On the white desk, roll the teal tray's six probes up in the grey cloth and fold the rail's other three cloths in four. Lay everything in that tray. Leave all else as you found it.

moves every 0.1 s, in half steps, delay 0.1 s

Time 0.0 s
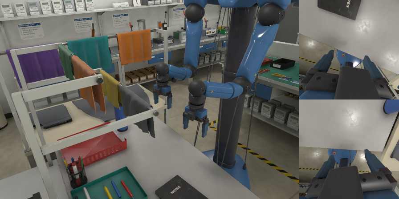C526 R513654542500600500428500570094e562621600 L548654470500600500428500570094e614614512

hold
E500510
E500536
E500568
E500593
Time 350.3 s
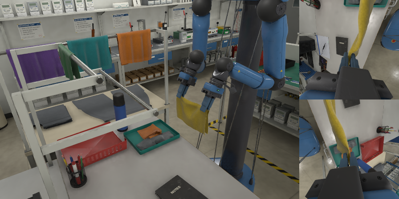C526 R535630517460589476424454454010e577611601 L559630477460589476576546546010e654608510

R523528507505500494500 L524528505505500494500
R522526506505500494500 L522526506505500494500
R514516504 L514516504
hold
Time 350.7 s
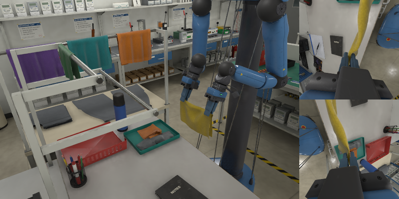C526 R541636518465591479422459453010e577611603 L564636478465591479578541547010e658607512

R500500500
hold
hold
hold
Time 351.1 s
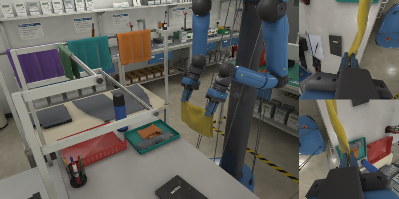C526 R541637518465591480422460453010e577611604 L565637478465592480578540547010e659606512

hold
R507510503502500496500 L507512503501500498500
R515522505503500495500 L514522507503500495500
R513516506502500496500 L513516506
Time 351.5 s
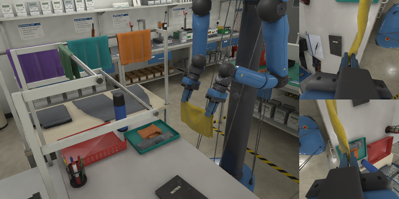C526 R542638518466592480421461452010e577611604 L566638478466592480579539547010e659606512

R505504503
hold
hold
hold
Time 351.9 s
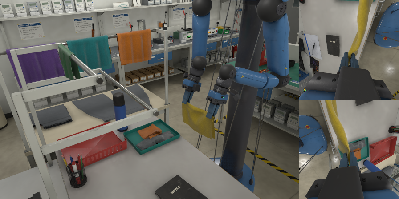C526 R543640519468593481421462452010e577611605 L567640479468593481579538548010e660606512

hold
R498500499
hold
hold
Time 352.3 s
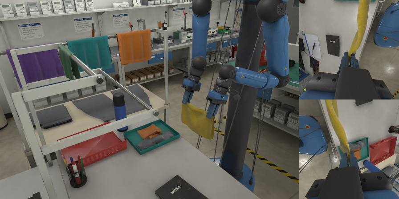C526 R543640519468593481421462452010e577611605 L567640479468593481579538548010e660606512

hold
hold
R500502500 L500504500
R500514500e500514500 L500514500e498514499
